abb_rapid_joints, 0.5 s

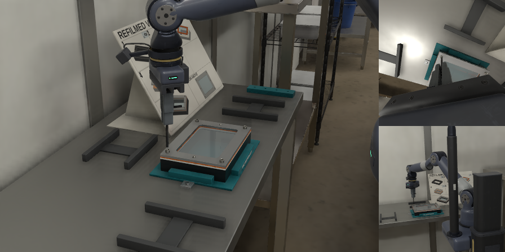R joints -29 57 45 0 78 -9, 597 296 990, 0 0 -100, 61 -79 0, 4. Torso joints 533. Base. Camera 220 1150 1382, 33 -85 -40, -94 -35 -1
MoveAbsJ [-28.8,56.7,45.1,0.0,77.8,-8.9], vmax, fine, tool0;
g_MoveTo 4.4;
Set_torso [533.4];
Set_base [0.0,0.0,0.0];

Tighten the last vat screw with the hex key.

MoveAbsJ [-28.7,57.2,44.4,0.1,78.4,-72.3], vmax, fine, tool0;
g_MoveTo 0.0;
Set_base [0.0,-0.2,0.0];
